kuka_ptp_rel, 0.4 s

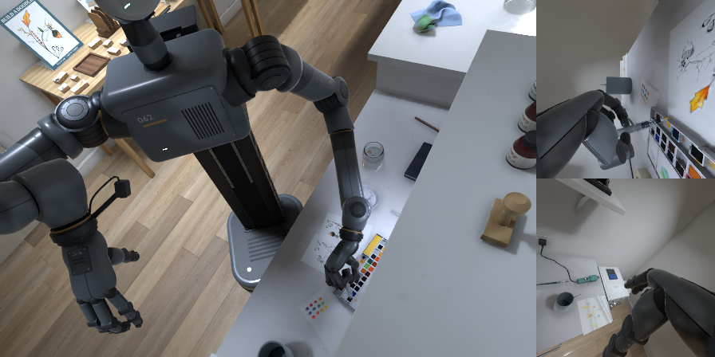R joints 76 69 -42 116 -107 94 -121, 494 -107 1258, 0 0 -100, 100 0 0, 96, tips 17 -13 122, 29 106 123, 6 107 125, -18 107 121. L joints -22 36 -15 91 -57 21 22, 467 281 811, 74 13 -66, -30 94 -15, 1, tips 17 -33 108, 25 -57 109, 6 -44 69, -13 -41 62. Torso joints 755. Base. Camera 710 230 1796, -56 -9 -82, 17 96 -22

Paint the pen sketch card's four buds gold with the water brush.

R: PTP_REL {A1 0.03, A2 -0.09, A3 -0.06, A4 -0.09, A5 -0.05, A6 0.01, A7 -0.02}
L: PTP_REL {A1 -9.85, A2 -2.79, A3 3.63, A4 4.80, A5 1.30, A6 2.96, A7 -6.57}
L: GRIP(0.3)
